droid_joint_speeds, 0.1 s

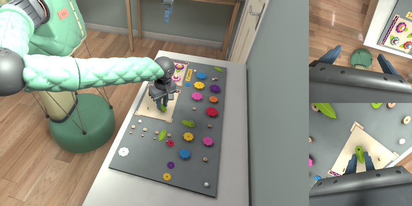R joints 110 57 -124 108 -85 70 94, 737 -359 41, 0 1 -100, -73 -69 -1, 23. L joints 94 49 -84 118 -84 96 -110, 668 176 208, 0 0 -100, 0 -100 0, 110. Torso joints 581. Camera 838 -1006 739, -14 68 -72, 98 21 0

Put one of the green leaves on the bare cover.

[-0.02, 0.00, 0.00, 0.00, -0.02, -0.02, 0.00, 0.80, 0.00, 0.00, 0.00, 0.00, 0.00, 0.00, 0.00, 0.00, 0.000]
